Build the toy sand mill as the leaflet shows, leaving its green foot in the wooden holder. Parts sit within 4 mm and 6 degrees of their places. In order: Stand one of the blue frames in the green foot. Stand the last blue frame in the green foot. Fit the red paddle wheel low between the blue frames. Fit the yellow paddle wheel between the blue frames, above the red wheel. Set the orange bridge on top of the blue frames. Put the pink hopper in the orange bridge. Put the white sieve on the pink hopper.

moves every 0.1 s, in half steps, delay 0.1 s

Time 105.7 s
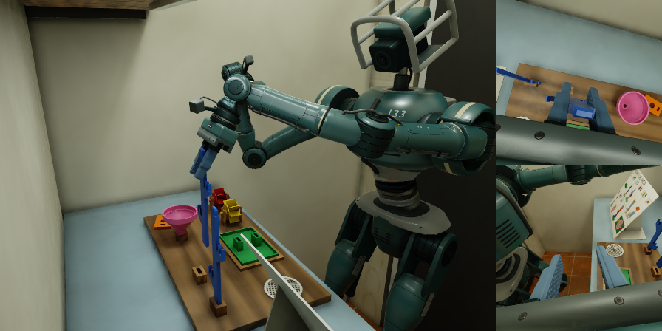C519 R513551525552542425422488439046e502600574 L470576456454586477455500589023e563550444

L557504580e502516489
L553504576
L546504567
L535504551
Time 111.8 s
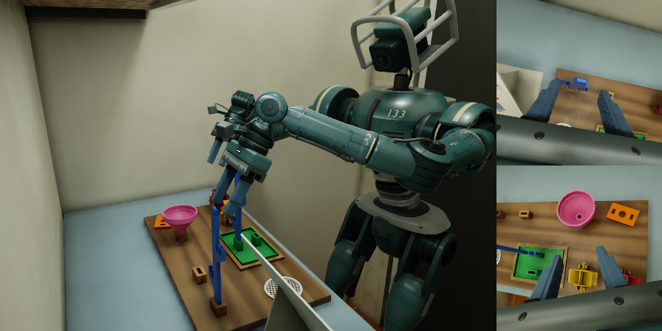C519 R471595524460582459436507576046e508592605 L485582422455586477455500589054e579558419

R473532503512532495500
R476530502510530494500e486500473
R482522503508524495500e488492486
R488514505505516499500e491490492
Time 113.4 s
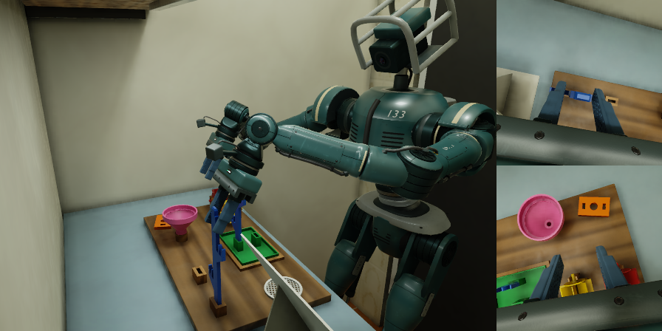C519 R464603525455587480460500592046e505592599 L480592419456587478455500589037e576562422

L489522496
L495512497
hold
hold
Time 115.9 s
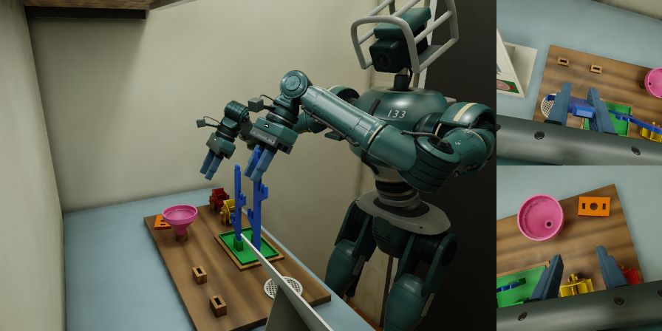C519 R464603525455587480460500592046e505592599 L501574448455587478455500589023e580556418

L510506604e470468535
L497506603e458474552
L488508602e455484560
L485508596e459476562
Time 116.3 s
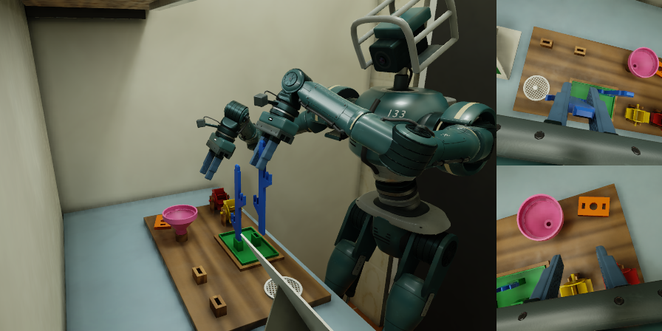C519 R464603525455587481460500592046e505592599 L501575468456587478455500589023e574552425

L487506585e469472556
L490504564e474486547
L493504543e484496530
L495502520e491500515
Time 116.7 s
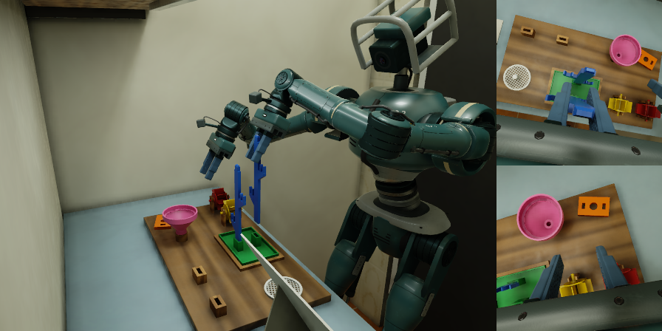C519 R464603525455587480460500592046e505591599 L499576485456587478455500589023e566547439

L499500506
hold
hold
L500514500
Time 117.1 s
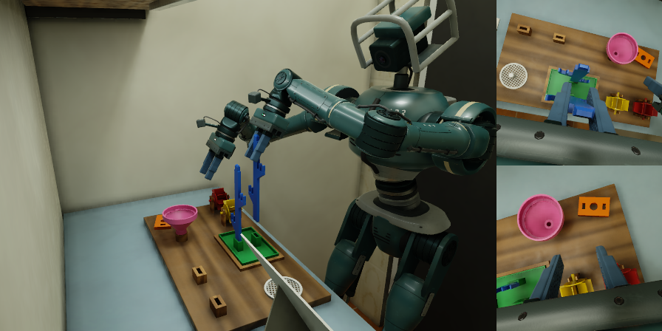C519 R464603525455587480460500592046e505591599 L498576486455587478455500589023e565548439

L500528500
L500538500
L500540500
L500532500
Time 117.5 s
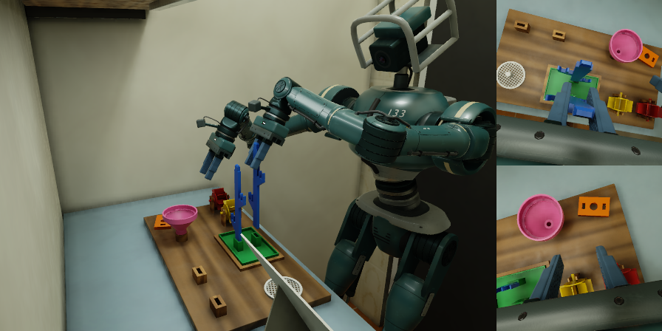C519 R464603525455587480460500592046e505591599 L498584486455587478455500589023e565551438

L500524500
L500520500
L500522500
L500526500
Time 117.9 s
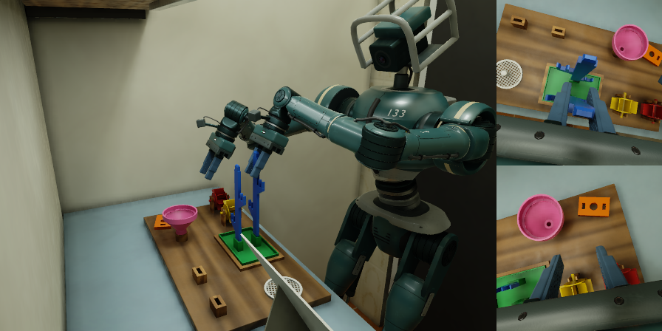C519 R464603525455587480460500592046e505591599 L498589486455587478455500589023e565554438

L500530500
L502528501
L502526501
hold
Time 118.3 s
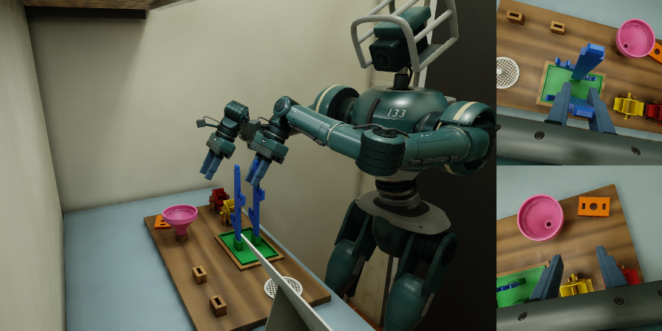C519 R464603525455587480460500592046e505591599 L498595486455587478455500589023e565557437

L500504500
hold
hold
L500500500
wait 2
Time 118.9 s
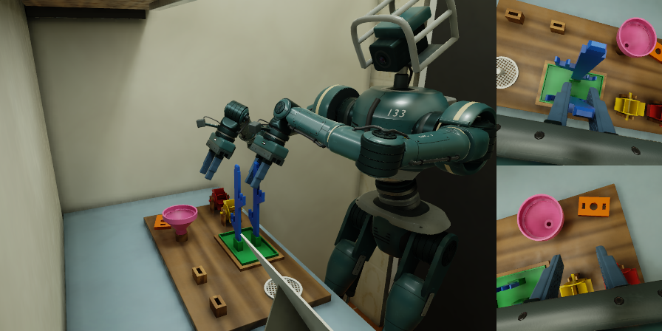C519 R464603525455587480460500592046e505591599 L498595486455587478455500589023e565557437

hold
L500500500500500500518
hold
hold
hold
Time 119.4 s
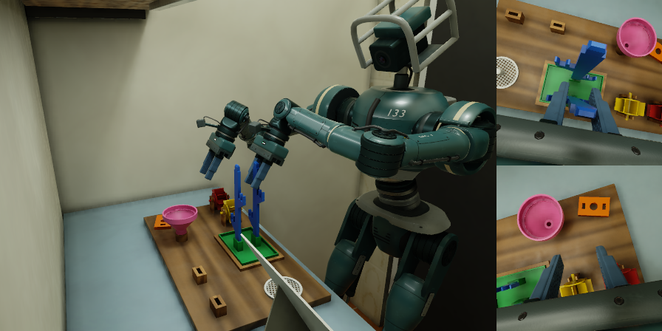C519 R464603525455587480460500592046e505591599 L498595486455586478455500589034e565557437

hold
hold
hold
hold
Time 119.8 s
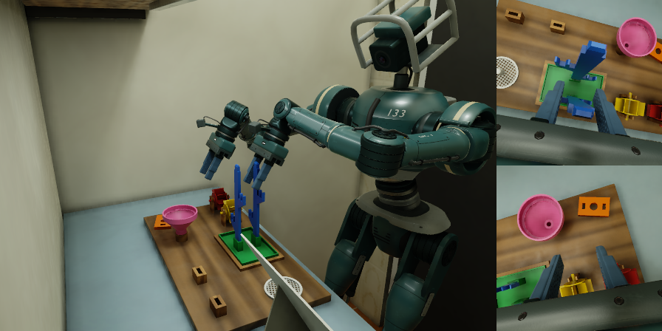C519 R464603525455587480460500592046e505591599 L498595486455587478455500589041e565557437

hold
R507506509505500499500 L509486505
R515514518512500500500e501486514 L520466509
R523522528520500502500e500474523 L533442515
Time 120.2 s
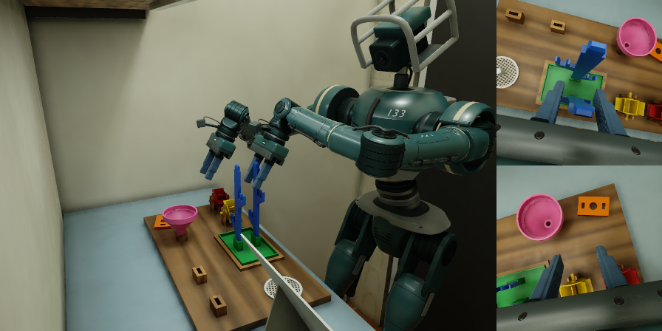C519 R465604526456588483460498592046e505590601 L500593487455587478455500589041e565556437

R530526536527498502500e500472523 L547432514498500499505e507454497
R536532542530498501500e502478520 L562462490498504499500e522468467
R537534543530500501500e500476519 L572504461500510500500e544486433
R535530539530500501500e499476513 L567534438501514498500e562498416
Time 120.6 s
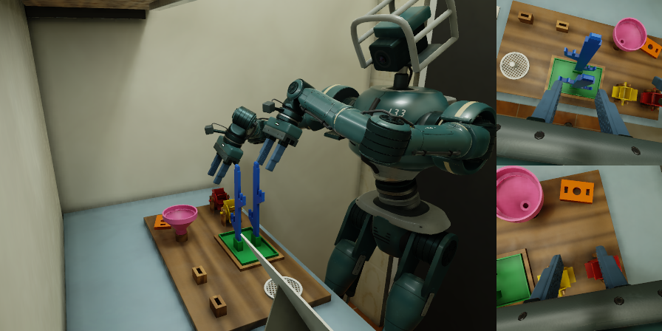C519 R471610534454589500459479589046e505584605 L511583487454586478458500591046e570549430

R531526537528500500500e498480508 L554550425501514498500e567518414
R523522528521498501500e498486503 L528556417501514498500e570536421
R515514518513500498500e498492503 L502552410501512498500
R508506510507500500500 L487546413500510500500
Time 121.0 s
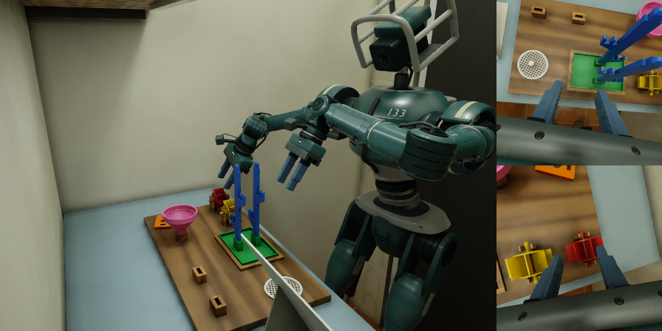C519 R477615541453587514459464584046e505581607 L520592472453587483466500594046e582553416

L480540421500510500500
L484530437500508500500
L489520459
L493510480500502500500
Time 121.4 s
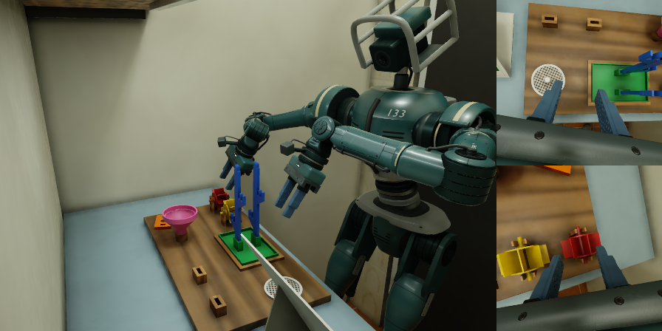C519 R478616542453586517459461583046e505581607 L517601454452587487474500596046e595560407

hold
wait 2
L500500500
R500502500
R498510503
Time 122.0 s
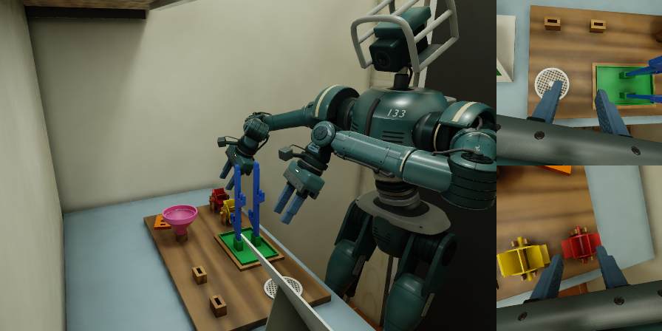C519 R478616542453587517459461583046e505581607 L516602453452587488474500597046e595560406

R493518508
R491524511501500498500
R491526511
R488526509
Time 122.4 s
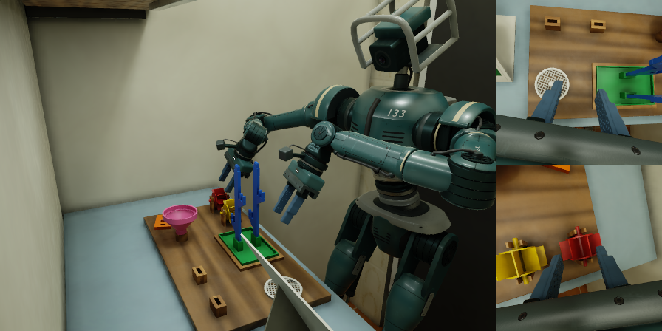C519 R477619543453587517459462583046e506581608 L516602453452587487474500597046e595560406

R487526506
R488524505
R489520503
R493512503
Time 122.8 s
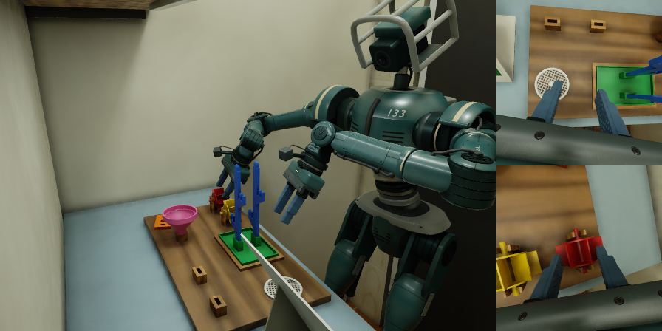C519 R474625545454587517459462583046e507582610 L516602453452587487474500597046e595560406

hold
R500500500
R500500500500498500481
hold
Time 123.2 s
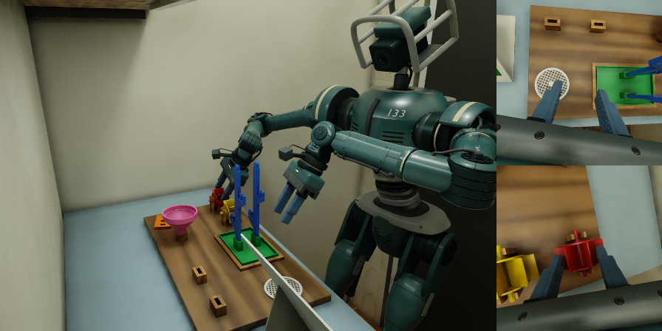C519 R473627545454587517459462583046e507582610 L516602453452587487474500597046e595560406

R500500500
hold
hold
hold
R500486500500500500496
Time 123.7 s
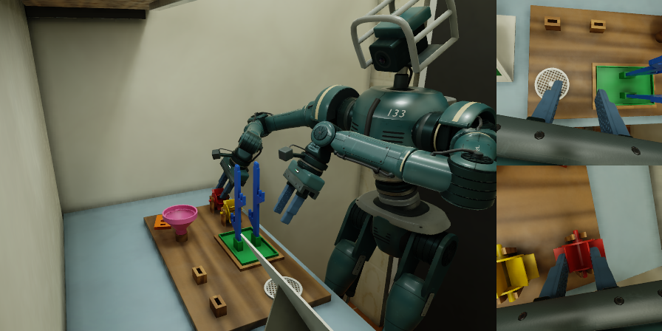C519 R473627545454587517458462582031e508582611 L516602453452587487474500597046e595560406

R501470498
R500458500
R501454498498502499500
R504460489491502495500
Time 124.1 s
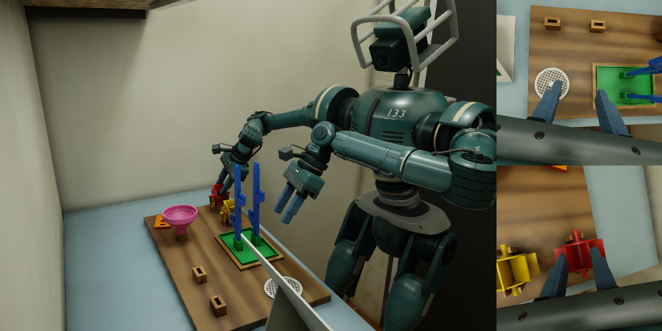C519 R473621545453587517458462582031e507580610 L516602453452587487474500597046e595560406

R508466475483500493500
R511464465478500489500
R516456458472500488500
R518452455469500486500
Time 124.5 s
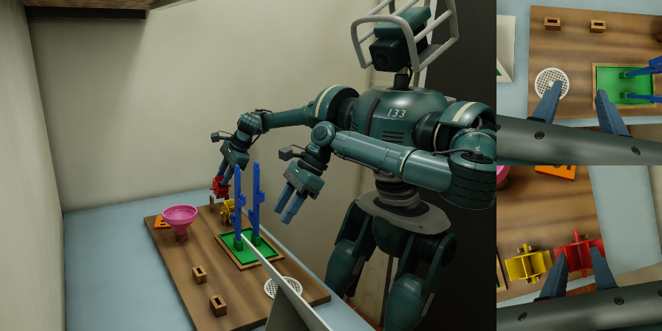C519 R475611539459591505457476587031e505578609 L516602453452587487474500597046e595560406

R519450453470500484500
R516452454470500484500
R515456451469500486500
R517466447469500486500
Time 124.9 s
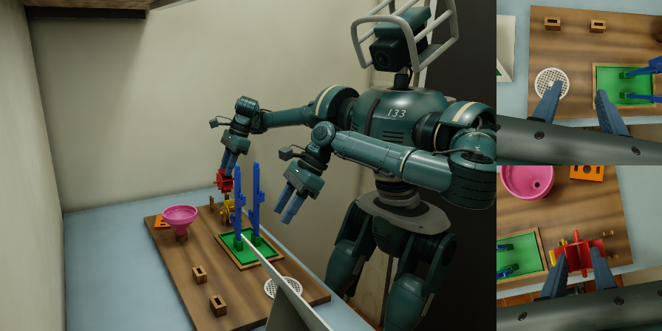C519 R479601529470594484456501590031e504578607 L516602453452587487474500597046e595560406

R521482441470500484500
R524504433470500484500
R526522425469500486500
R527536423469500486500
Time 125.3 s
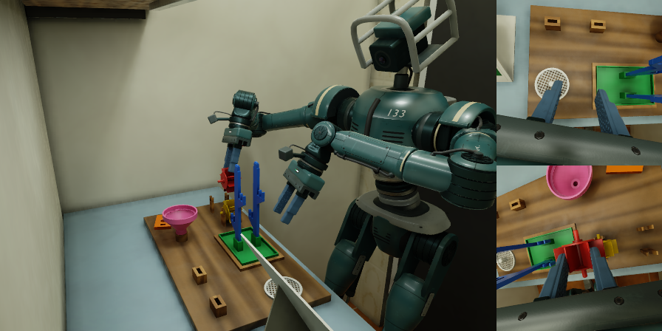C519 R484599515481591462457527586031e503583603 L516602453452587487474500597046e595560406

R526538425472500488500
R525532434483500493500
R523522449
R515510471
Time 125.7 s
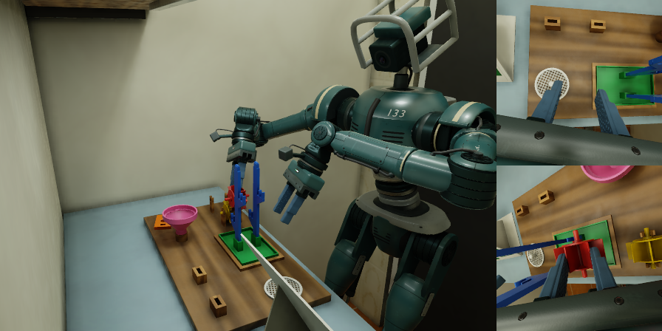C519 R490606500488585448460544581031e503590596 L516602453452587487474500597046e595560406

hold
hold
hold
R505510491
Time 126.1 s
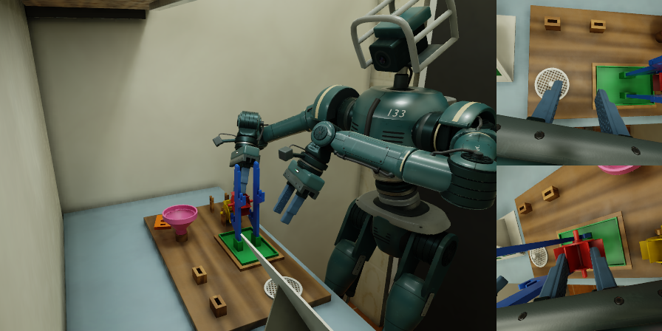C519 R491607498487584448460544581031e503591595 L516602453452587487474500597046e595560406

R509522485
R506534490
R501538498
R499534502
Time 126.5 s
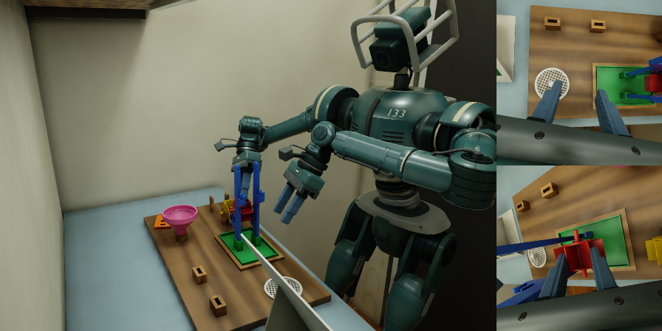C519 R492612496487585448460544581031e504594594 L516602453452587487474500597046e595560406

R500524500
R500514500
hold
hold
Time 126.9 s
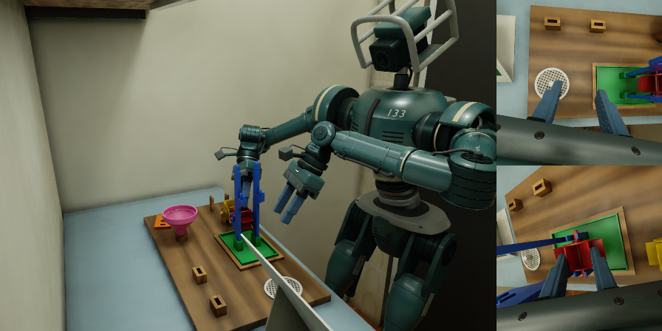C519 R493616496487584448460544581031e505595595 L516602453452587487474500597046e595560406

hold
R500500500503500499511
hold
hold
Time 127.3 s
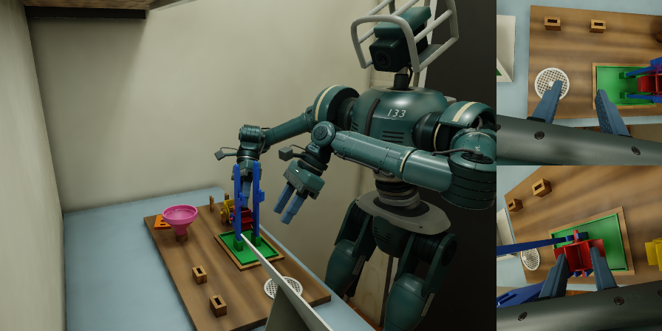C519 R493617496488585449460543581035e505595595 L516602453452587487474500597046e595560406

hold
hold
hold
hold
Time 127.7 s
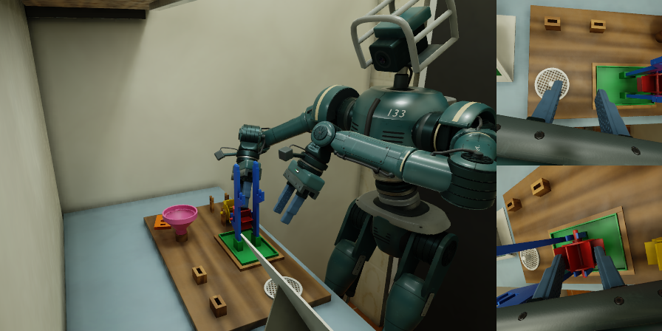C519 R493617496488585449460543581042e505595595 L516602453452587487474500597046e595560406

hold
hold
R499498502 L501500503
R503482511 L502500520503498499500
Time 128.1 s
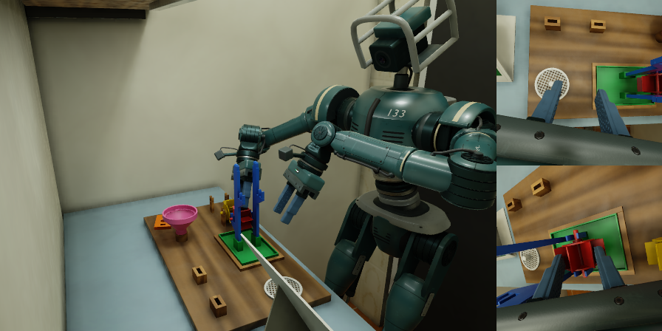C519 R492616496488585449460543581042e505595595 L516602453452587487474500597046e595560406

R503464523500500500526 L502498540504498500500
R496448537498498499500 L504496568509496501500
R485446549498496499500 L506496587512494503500
R454480547501488503500 L506496599513494501500
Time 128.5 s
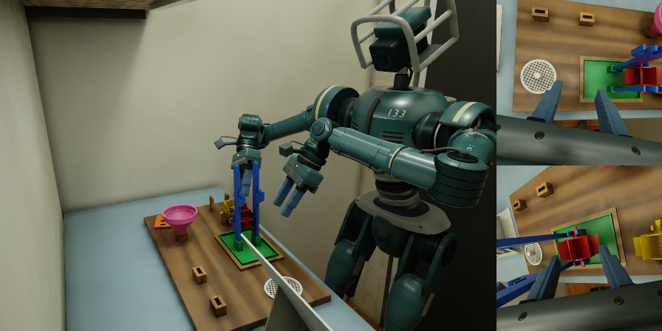C519 R492608502488585448459544580058e504591598 L517602464452587491472495596046e590561409

R423520540503478507500 L505496605515494502500e444500548
R407540535505460515500 L504498607515492502500
R405540534505446524500 L504496607515494502500
R408540534503440530500 L504498607515494502500
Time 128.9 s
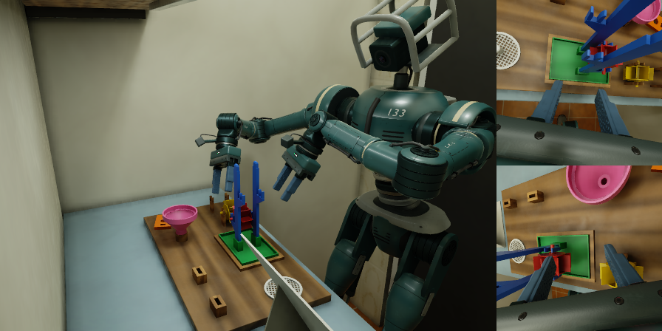C519 R475612510494585448439538570068e506586606 L518601487450587498467484593046e578561419

R408540534502438532500 L496500605515492502500
R408540534502436532500 L477512598517492503500
R407540535502436532500 L455524587517494503500
R409540536502438532500 L433536565515494502500
